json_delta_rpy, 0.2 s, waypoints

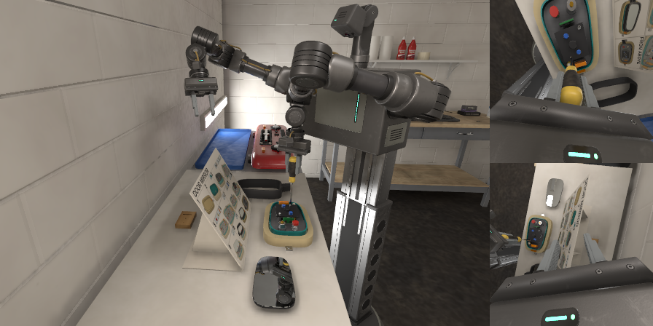R 551 -229 439, 14 51 -85, 97 -26 0, 46. L 275 -64 218, 0 0 -100, 38 -93 0, 29. Base. Camera 987 677 625, -52 -78 -35, -83 55 0

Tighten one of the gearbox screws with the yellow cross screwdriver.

{"right": {"position": {"x": 1.3, "y": -0.4, "z": -0.3}, "rotation": {"roll": 0.0, "pitch": 0.0, "yaw": -0.1}}, "left": {"position": {"x": 0.1, "y": -0.2, "z": -6.1}, "rotation": {"roll": 0.0, "pitch": 0.0, "yaw": -33.0}, "grip": 0.00}, "base": {"forward": -0.2, "left": 0.0, "turn_left": 0.0}}
